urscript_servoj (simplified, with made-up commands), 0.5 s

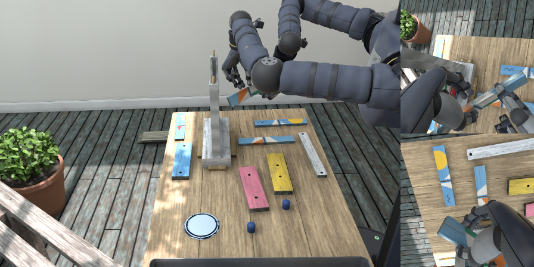R joints 101 29 -101 124 77 -94 -53, 452 -135 202, 73 -46 -50, -42 27 -87, 32, tips 15 22 124, 24 69 125, 7 70 125, -10 42 56, -22 42 51. L joints 90 -1 -78 70 82 -94 37, 507 -95 227, -42 25 -87, -73 48 49, 26, tips 15 -26 124, 24 -67 126, 6 -67 126, -10 -40 67, -21 -39 60. Torso joints 686. Base. Camera 328 1102 779, 24 -81 -53, -97 -25 -5
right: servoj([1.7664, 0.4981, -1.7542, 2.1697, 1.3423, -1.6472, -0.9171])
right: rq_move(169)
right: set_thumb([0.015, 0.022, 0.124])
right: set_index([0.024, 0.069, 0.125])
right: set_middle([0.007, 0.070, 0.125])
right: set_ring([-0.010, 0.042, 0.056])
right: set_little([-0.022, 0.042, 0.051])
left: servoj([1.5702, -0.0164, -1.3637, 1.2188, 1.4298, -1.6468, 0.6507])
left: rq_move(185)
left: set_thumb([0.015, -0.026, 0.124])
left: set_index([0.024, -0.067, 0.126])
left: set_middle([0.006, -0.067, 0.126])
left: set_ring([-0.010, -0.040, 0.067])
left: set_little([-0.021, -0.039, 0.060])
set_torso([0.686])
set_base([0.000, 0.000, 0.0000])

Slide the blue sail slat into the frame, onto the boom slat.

right: servoj([1.7678, 0.4970, -1.7526, 2.1692, 1.3447, -1.6482, -0.9169])
right: rq_move(208)
right: set_thumb([0.017, 0.049, 0.116])
right: set_index([0.022, 0.056, 0.122])
right: set_middle([0.006, 0.056, 0.120])
right: set_ring([-0.010, 0.041, 0.057])
right: set_little([-0.021, 0.041, 0.051])
left: servoj([1.5379, 0.0294, -1.3932, 1.3069, 1.4254, -1.6093, 0.6915])
left: rq_move(234)
left: set_thumb([0.015, -0.035, 0.125])
left: set_index([0.024, -0.055, 0.126])
left: set_middle([0.006, -0.056, 0.126])
left: set_ring([-0.010, -0.040, 0.066])
set_torso([0.685])
set_base([0.000, 0.000, -0.0002])
